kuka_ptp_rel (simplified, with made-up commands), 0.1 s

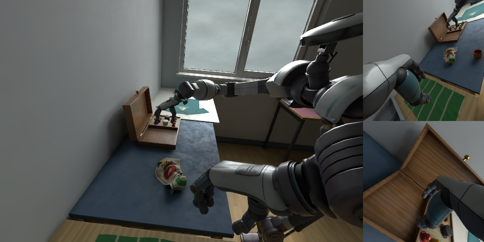R joints 81 56 -56 108 42 -71 42, 779 -295 890, 4 -9 -100, 100 7 3, 65, tips 21 15 153, 30 101 155, 5 101 154. L joints 72 108 -46 120 119 -45 -27, 535 491 1081, 7 -5 -100, -82 57 -8, 50, tips 21 -23 153, 30 -93 154, 6 -93 154. Torso joints 428. Base. Camera 626 728 1401, 4 -90 -44, -99 -8 7

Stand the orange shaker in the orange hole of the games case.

R: PTP_REL {A1 -0.59, A2 -0.06, A3 -0.13, A4 2.69, A5 -0.47, A6 -0.82, A7 0.71}
R: GRIP(65.7)
L: GRIP(49.4)
